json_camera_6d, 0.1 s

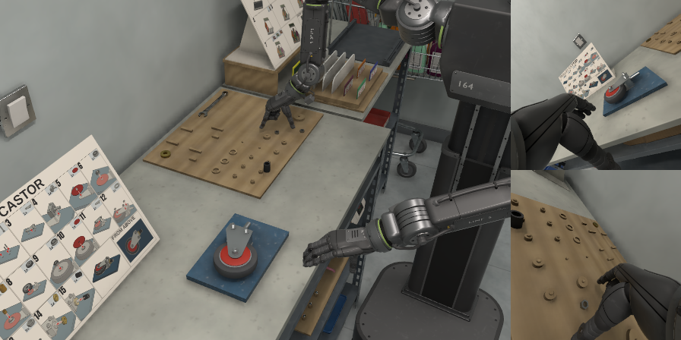R 65 -135 1658, 0 79 61, -100 -1 1, 59, tips 12 -10 103, 12 86 105, 6 36 63, -8 33 56, -18 33 50. L 152 188 1104, -29 74 61, 95 30 9, 81, tips 13 10 103, 18 -89 104, 3 -90 105, -11 -90 102, -24 -88 86. Base. Camera 938, 0 -79 -61
{"right": {"position": [0.065, -0.135, 1.658], "rotation": [-0.016, 0.609, -0.793, -1.000, -0.007, 0.014], "gripper": 0.059, "thumb": [0.012, -0.010, 0.103], "index": [0.012, 0.086, 0.105], "middle": [0.006, 0.036, 0.063], "ring": [-0.008, 0.033, 0.056], "little": [-0.018, 0.033, 0.050]}, "left": {"position": [0.152, 0.188, 1.104], "rotation": [0.112, -0.606, 0.788, 0.950, 0.297, 0.093], "gripper": 0.081, "thumb": [0.013, 0.010, 0.103], "index": [0.018, -0.089, 0.104], "middle": [0.003, -0.090, 0.105], "ring": [-0.011, -0.090, 0.102], "little": [-0.024, -0.088, 0.086]}, "base": [0.000, 0.000, 0.000]}

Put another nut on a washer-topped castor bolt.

{"right": {"position": [0.065, -0.135, 1.659], "rotation": [-0.016, 0.609, -0.793, -1.000, -0.008, 0.014], "gripper": 0.052, "thumb": [0.012, -0.005, 0.104], "index": [0.012, 0.079, 0.102], "middle": [0.006, 0.036, 0.063], "ring": [-0.008, 0.033, 0.056], "little": [-0.018, 0.033, 0.050]}, "left": {"position": [0.153, 0.188, 1.104], "rotation": [0.112, -0.606, 0.788, 0.950, 0.297, 0.093], "gripper": 0.081, "thumb": [0.013, 0.010, 0.103], "index": [0.018, -0.089, 0.104], "middle": [0.003, -0.090, 0.105], "ring": [-0.011, -0.090, 0.102], "little": [-0.024, -0.088, 0.086]}, "base": [0.000, 0.000, 0.000]}
